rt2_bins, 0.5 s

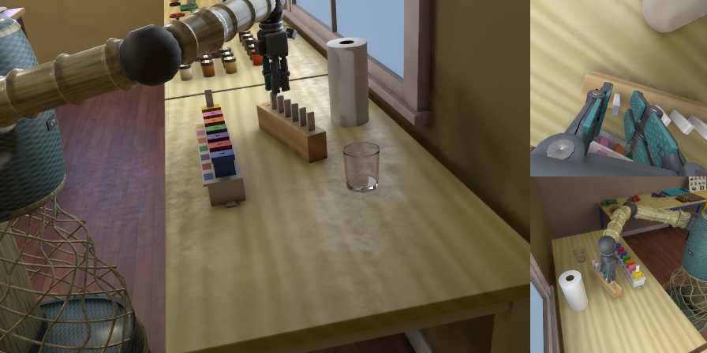R 809 95 144, 0 0 -100, 42 -91 0, 29. Camera 802 -1383 604, -3 89 -45, 99 -2 -11

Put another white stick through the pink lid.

0 128 128 112 128 128 128 189
